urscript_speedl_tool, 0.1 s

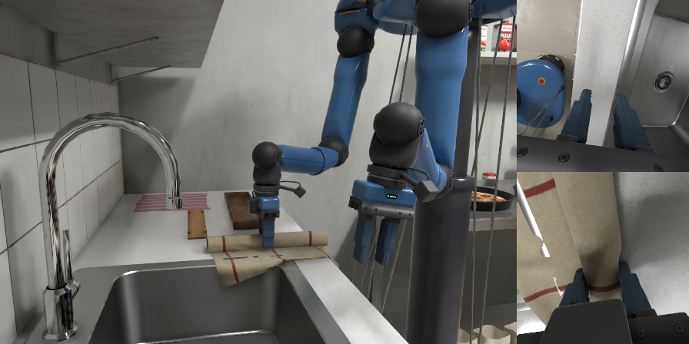R 21 347 976, 0 100 0, -17 0 98, 39. L 192 249 624, -17 98 -5, -97 -18 -17, 30. Base. Camera 370, 0 17 99, 100 0 0

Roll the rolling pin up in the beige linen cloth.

speedl(in_tool([-0.002, 0.161, -0.007, -0.02, 0.00, 0.00]), a=5) # right
rq_move(186) # right
speedl(in_tool([0.000, 0.000, 0.000, 0.00, 0.00, 0.00]), a=5) # left
rq_move(174) # left
set_base([0.000, 0.000, 0.00])
